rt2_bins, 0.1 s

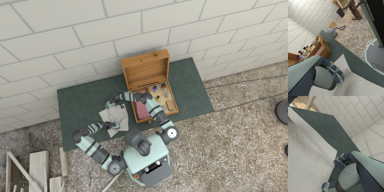R 561 66 886, 1 2 -100, 22 97 2, 56, tips 12 5 104, 18 73 106, 3 73 105, -11 74 103. L 365 107 884, -1 -1 -100, 23 97 -1, 0, tips 14 -31 103, 18 -43 104, 3 -37 105, -11 -38 102. Base. Camera -25 29 2484, 32 -16 -94, -48 -88 -1

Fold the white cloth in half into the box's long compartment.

0 127 131 121 128 128 128 80 128 128 128 128 128 128 128 128 128 128 128 128 128 128 123 128 128 128 255 128 128 128 128 128 128 128 128 128 128 128 128 128 128 128
